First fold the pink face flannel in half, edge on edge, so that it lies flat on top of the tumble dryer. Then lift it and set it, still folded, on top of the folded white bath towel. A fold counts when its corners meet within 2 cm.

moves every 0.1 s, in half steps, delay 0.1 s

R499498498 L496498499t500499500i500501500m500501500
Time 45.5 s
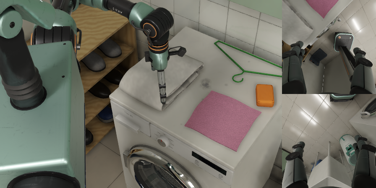C547 R561754333500600500489500599126t500425646i512574647m488574647e485718324 L494723475500600500511500401126t500575645i512426647m488426647e427658518

L503500503500498498500t500491500i500509500m500509500e496548493
L513504507500492498500t500488500i500512500m500512500
L521508507500490498500t500489500i500511500m500511500
L526510510500488498500t500492500i500511500m500511500
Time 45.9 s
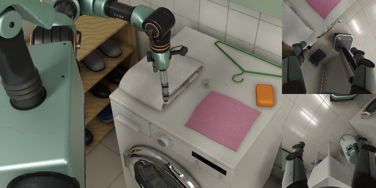C547 R561754333500600500489500599126t500425646i512574647m488574647e485718324 L496724476501600500514500401112t500565646i512436647m488436647e426668516

L543516517501480496500t500494500i500511500m500511500
L558522522499474496500t500494500i500511500m500511500
L571528523499470496500t500494500i500511500m500511500
L576530527501468494500t500493500i500511500m500511500
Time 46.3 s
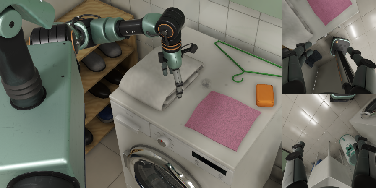C547 R561754333500600500489500599126t500425646i512574647m488574647e485718324 L507728480503600499529498404090t500557646i512449647m488449647e432693505

L578530525502466492500t500492500i500511500m500511500
L578530527502466492500t500492500i500510500m500510500
L579530529500466492500t500491500i500505500m500505500
L581530530500464492500t500491500i500504500m500504500
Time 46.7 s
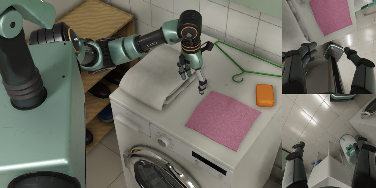C547 R561754333500600500489500599126t500425646i512574647m488574647e485718324 L524735486507600499551496414069t500548646i512462647m488462647e445708491

L581530530502464492500t500491500
L579528529502466492500t500499499i500505499m500505499
L573526528502468492500t500488498i500512498m500512498
L568524527502470492500t500496499i500503499m500503499
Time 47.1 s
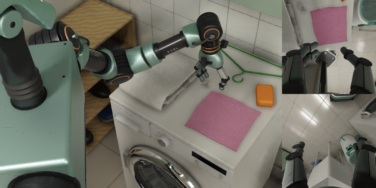C547 R561754333500600500489500599126t500425646i512574647m488574647e485718324 L541742492511599501570493429057t500540646i512466646m488466646e458710481

L554520521501476494500t500498500i500496500m500496500
L539512516501482494500t500503501
L519504509i500496501m500496501
L505500503
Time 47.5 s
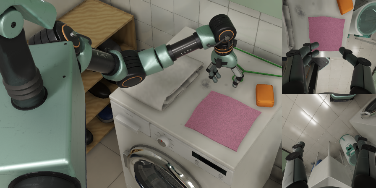C547 R561754333500600500489500599126t500425646i512574647m488574647e485718324 L552746496514599503580491441054t500536646i512465646m488465646e468708476

hold
hold
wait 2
L496496499
hold
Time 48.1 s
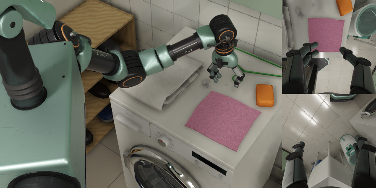C547 R561754333500600500489500599126t500425646i512574647m488574647e485718324 L552746497514599503580490441055t500537646i512465647m488465647e468708476

hold
L497496497
hold
hold
R498502500 L499502498
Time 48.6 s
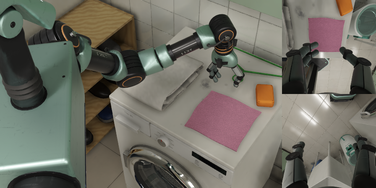C547 R561754333500600500489500599126t500425646i512574647m488574647e485718324 L552746497514599503580490441055t500537646i512465647m488465647e468708477

R496512499e502512500 L498510500e505512497
R496526499e502528500 L498524500e504528499
R499540498e502540499 L496538499e504540499
R500548498e502542500 L499548498e503544497
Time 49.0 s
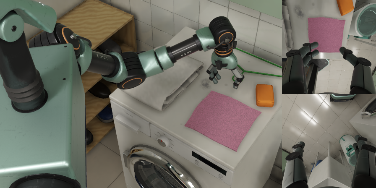C547 R561757333500600500489500599126t500425646i512574647m488574647e484721324 L552749497514599503580490441055t500537646i512465647m488465647e468711476

R499554498e500544500 L499554498e503546497
R496546499e500542500 L499546498e503542497
R496540499e502540500 L496540499e502542499
R498538500e504540501 L496536499e504540499
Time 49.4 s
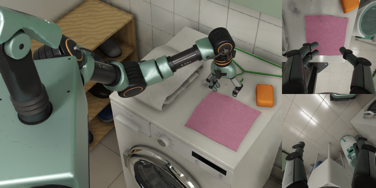C547 R561768333500600500489500599126t500425646i512574647m488574647e484730324 L552760496514599503580490441055t500537646i512465647m488465647e468721476

R498538500e504540501 L496538499e504540499
R498540500e502540500 L499540498e505540497
R499538498e502540499 L499538498e505540497
R499540498e502542499 L499538498e504542499
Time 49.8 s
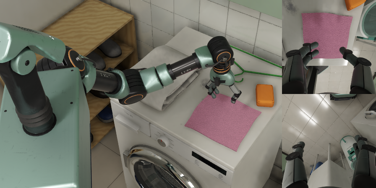C547 R561776333500600500489500599126t500425646i512574647m488574647e484739324 L552768497514599503580490441055t500537646i512465647m488465647e468729476

R499540498e502542499 L498538500e504542499
R498534500e504540501 L498534500e504540499
R496526499e506536501 L496524499e506536501
L498508500
